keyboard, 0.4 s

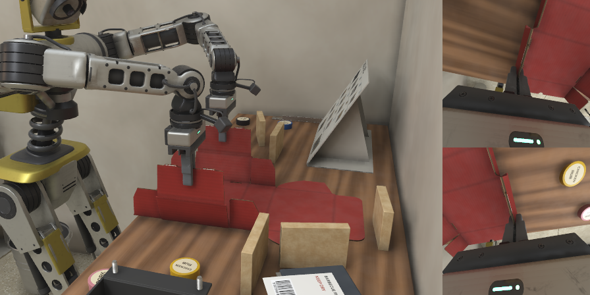R -68 392 883, 1 100 0, -25 0 -97, 2. L 6 395 1173, 0 100 -1, -25 -1 -97, 2. Base. Camera 515, 0 34 94, 100 0 0

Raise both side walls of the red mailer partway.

R> a7 f18 s27 z62 L> d7 f18 w26 z62
